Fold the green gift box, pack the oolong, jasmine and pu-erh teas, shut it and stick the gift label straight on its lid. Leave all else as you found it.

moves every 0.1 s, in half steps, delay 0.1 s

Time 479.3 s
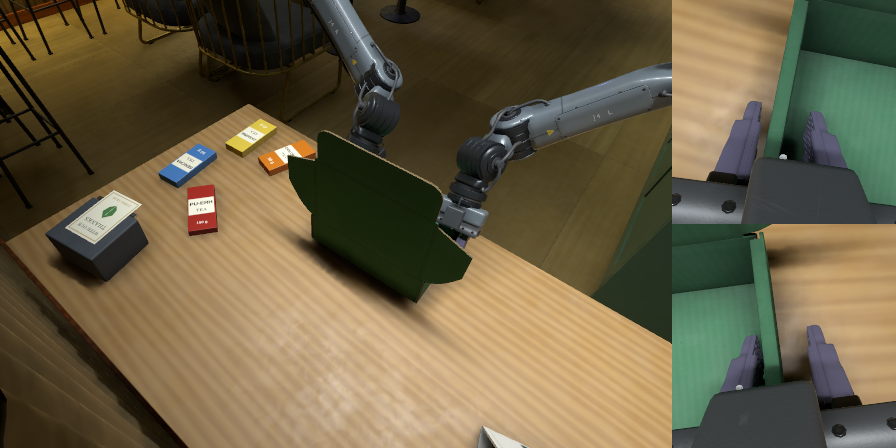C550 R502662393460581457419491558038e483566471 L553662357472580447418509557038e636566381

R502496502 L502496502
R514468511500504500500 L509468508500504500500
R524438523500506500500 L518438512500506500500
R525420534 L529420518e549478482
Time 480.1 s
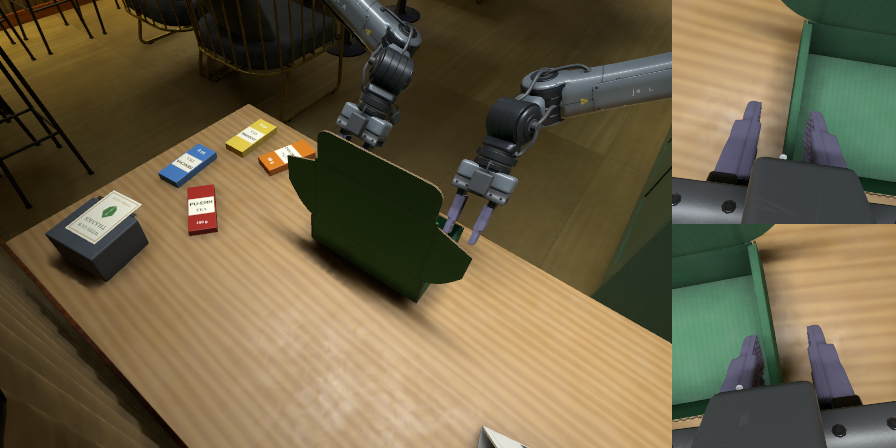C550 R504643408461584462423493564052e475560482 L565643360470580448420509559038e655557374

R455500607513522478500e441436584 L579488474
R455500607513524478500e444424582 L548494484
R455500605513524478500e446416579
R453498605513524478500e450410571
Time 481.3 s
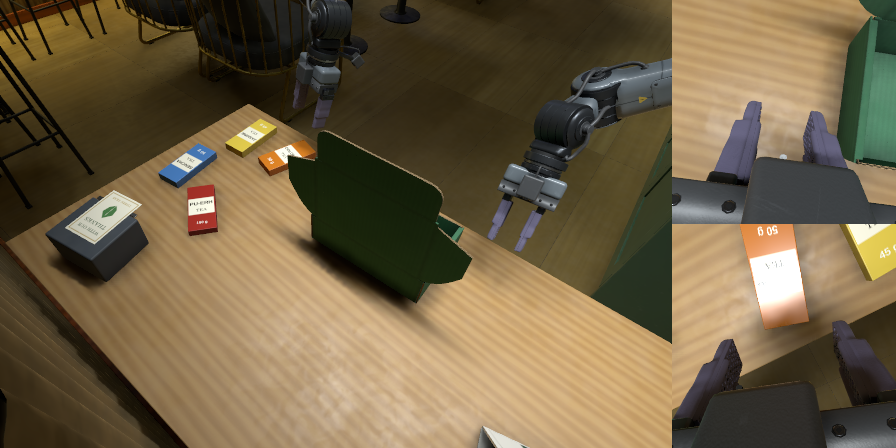C550 R488643448479597487445500584078e456532508 L579641356470580448420509559038e663550370

R488514491
R468542479
R455560470
R454564468
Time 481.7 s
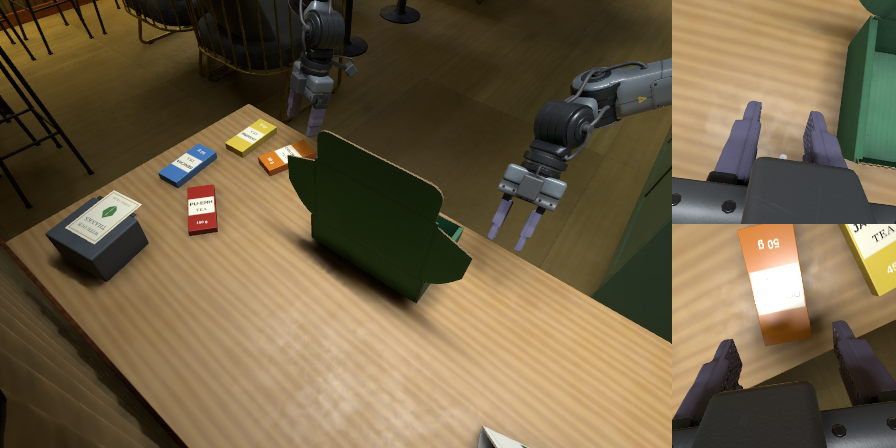C550 R482651444479597487445500584078e457535506 L578641356470580448420509559038e663550370

R461564473500498500500
R473566482
R484558490
R491540494
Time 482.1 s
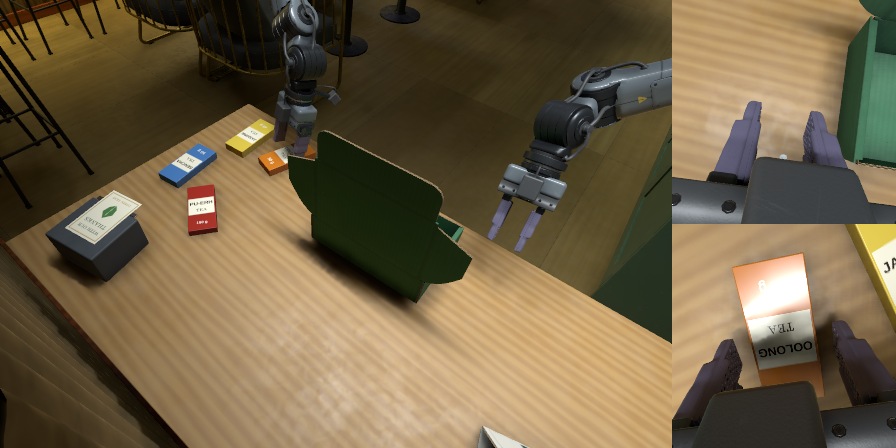C550 R475665439479597487444500583078e461543501 L579641356470580448420509559038e663550370

R494520499500500500476e503510486
R498508500
hold
hold
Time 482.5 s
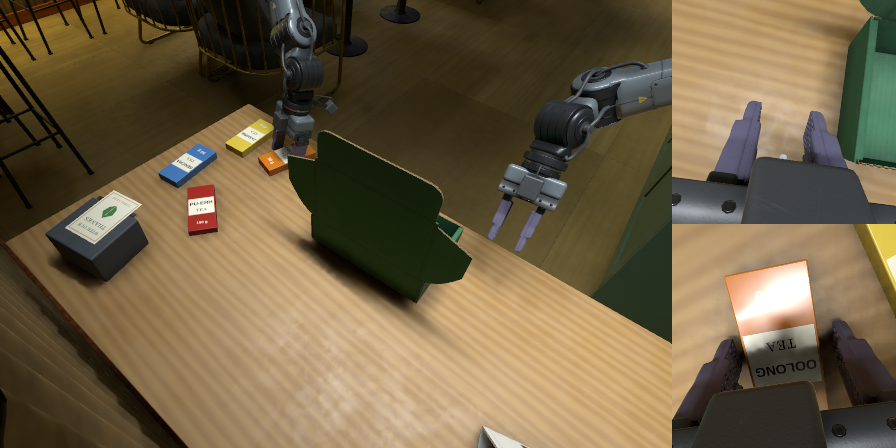C550 R474668439479597486444500583074e462545499 L578641356470580448420509559038e663550370

hold
hold
hold
hold
R500472500500500500496
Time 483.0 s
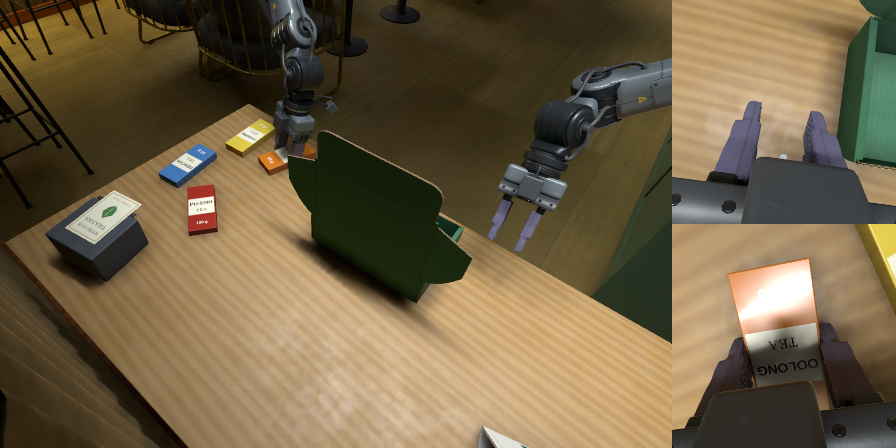C550 R474668439479597486444500583057e462545499 L579641356470580448420509559038e663550370

R500422500
R498388502
R498378500
R500406498
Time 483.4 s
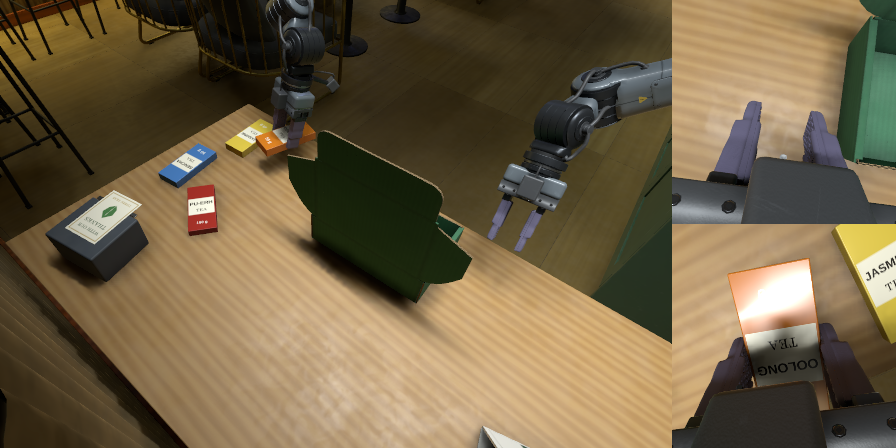C550 R474646439479597486444500583056e454532506 L578641356470580448420509559038e663550370

R500456498
hold
hold
hold
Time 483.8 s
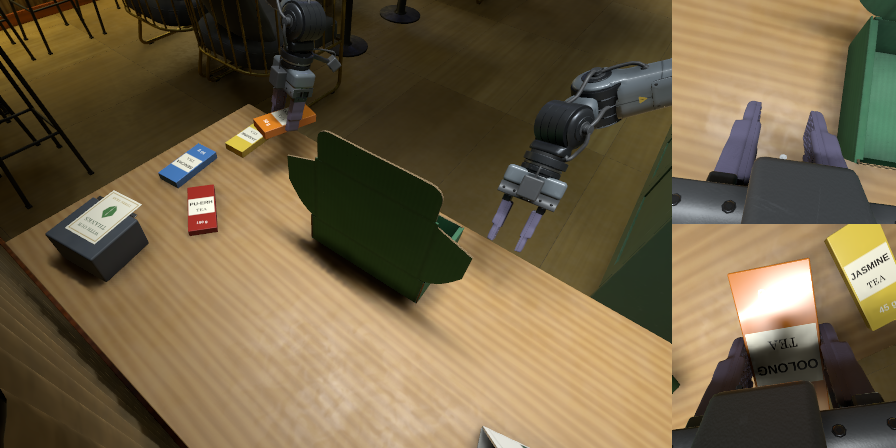C550 R474641439479597487444500583056e452529507 L579641356470580448420509559038e663550370

hold
R534500464500496498500e508530481
R569502427498490498500
R585502410497488497500
R582500415497488497500
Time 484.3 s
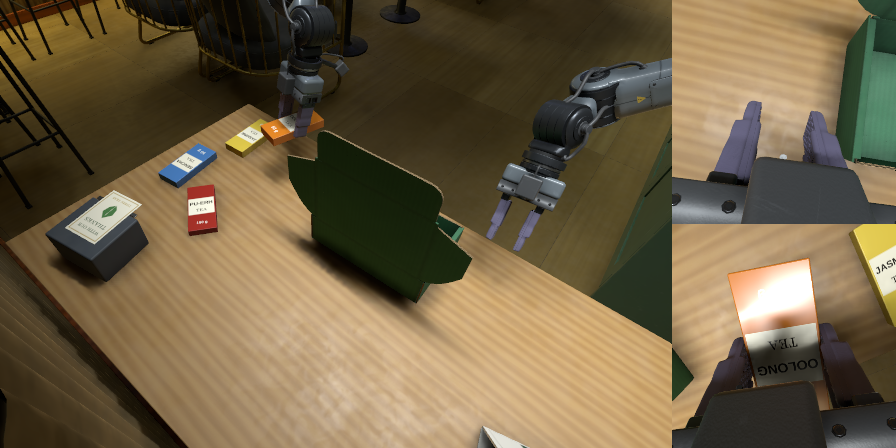C550 R484641428481597485440501580056e457540501 L579641356470580448420509559038e663550370

R579500417497488497500e536564446
R580500415497488497500e536560438
R580500413497488497500e539558435
R580500415497488497500e543554432
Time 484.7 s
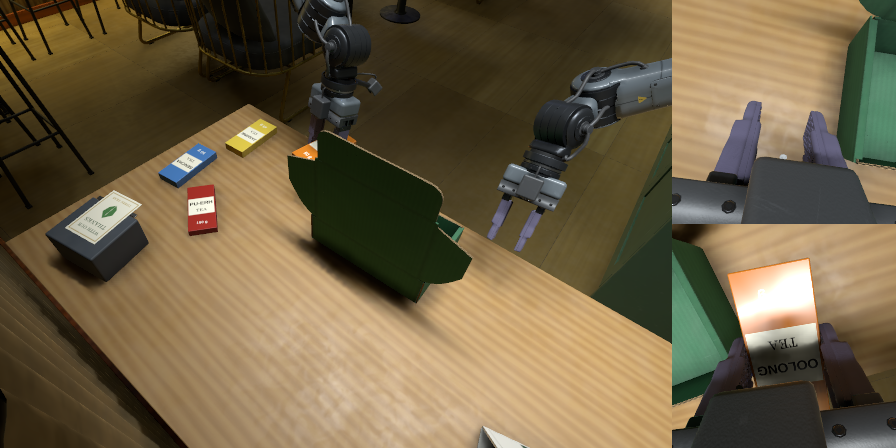C550 R502641410485597481433504575056e465553487 L579641356470580448420509559038e663550370

R579500417497488497500e546548428
R579500417497488497500e548542427
R580500415497488495500e551538425
R581500417499488496500
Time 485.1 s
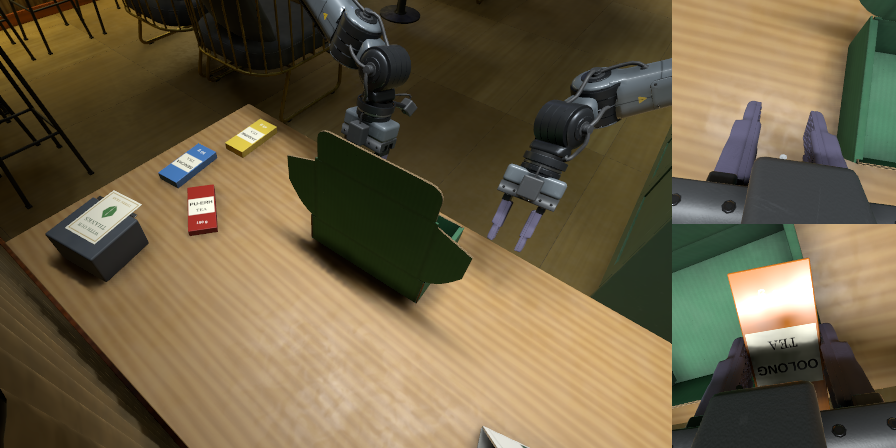C550 R520641391489597477427507568056e476563471 L579641356470580448420509559038e663550370

R579502417498488498500
R576510420497488497500
R563534426
R548558437
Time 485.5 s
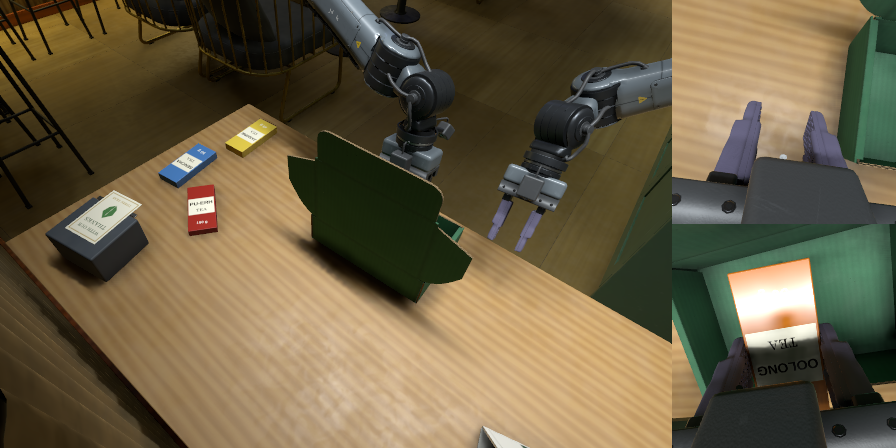C550 R537644372493597475421510561056e489568453 L579641356470580448420509559038e663550370

R529572459
R510576482498498500500
R501568496
R500556500e519496478
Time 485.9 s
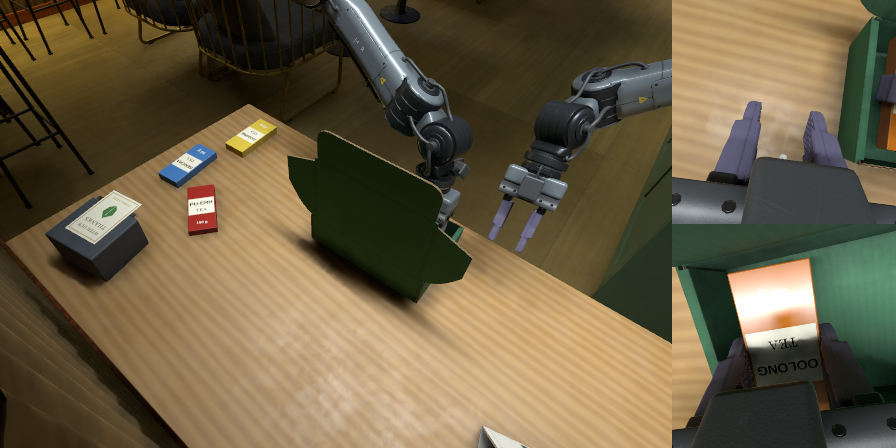C550 R542659365493596475421510560056e498568444 L579641356470580448420509559038e663550370

R502538498e514496481
R500522500
R502510502
hold
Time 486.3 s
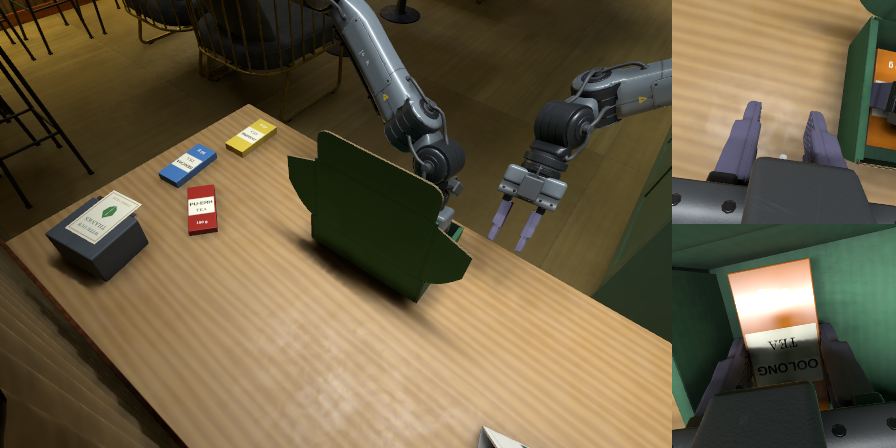C550 R543666364493596474421510560056e500567441 L578641356470580448420509559038e663550370

hold
R502504502500500498510
R502504502500500498506
hold
hold
